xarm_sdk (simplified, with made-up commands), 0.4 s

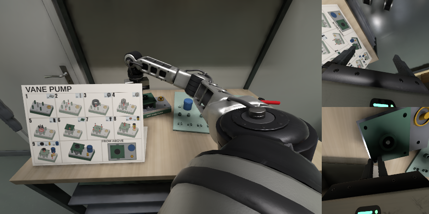R 495 -397 109, 0 0 -100, -55 -84 0, 14. L 402 39 288, 0 0 -100, 0 100 0, 110. Base. Head -52 36. Camera 94 -69 438, 50 -64 -59, -79 -62 0
right.set_servo_cartesian([494.7, -397.4, 108.5, 179.9, 0.2, -33.3])
right.set_gripper_position(112)
left.set_servo_cartesian([402.2, 38.9, 288.2, -180.0, 0.0, -180.0])
left.set_gripper_position(850)
base.move(0.0, 0.0, 0.0)
head.move(-52.0, 36.0)

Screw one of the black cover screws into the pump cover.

right.set_servo_cartesian([495.5, -398.1, 109.2, 180.2, -0.2, 22.1])
left.set_servo_cartesian([402.1, 38.6, 288.2, -180.0, 0.0, -180.0])
